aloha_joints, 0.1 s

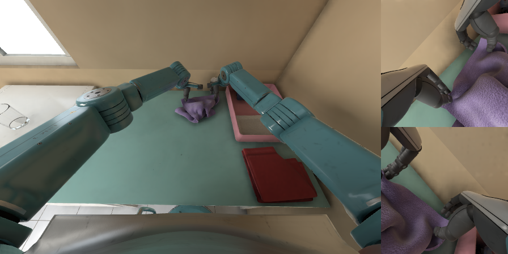R joints 72 6 -52 36 37 -53 17, 712 -132 847, -2 0 -100, 99 15 -2, 36, tips 15 22 124, 21 72 125, 4 73 125. L joints 81 -2 -83 38 50 -55 45, 678 21 855, -5 0 -100, -100 8 5, 0, tips 13 -34 125, 17 -50 125, 5 -49 127. Torso joints 289. Base. Head 0 55. Camera 147 0 1333, 57 0 -82, 0 -100 0
[1.421, -0.039, -1.451, 0.663, 0.876, -0.962, 0.785, 0.00, 0.013, -0.034, 0.125, 0.017, -0.050, 0.125, 0.005, -0.049, 0.127, 1.265, 0.101, -0.900, 0.634, 0.651, -0.931, 0.299, 0.37, 0.015, 0.022, 0.124, 0.021, 0.072, 0.125, 0.004, 0.073, 0.125, 0.289, 0.000, 0.000, 0.000, 0.000, 0.959]

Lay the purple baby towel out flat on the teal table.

[1.421, -0.038, -1.451, 0.665, 0.876, -0.963, 0.786, 0.00, 0.017, -0.057, 0.116, 0.019, -0.037, 0.119, 0.005, -0.039, 0.122, 1.259, 0.089, -0.899, 0.600, 0.648, -0.900, 0.290, 0.37, 0.015, 0.022, 0.124, 0.021, 0.073, 0.125, 0.004, 0.073, 0.125, 0.289, 0.000, 0.000, 0.000, -0.001, 0.958]
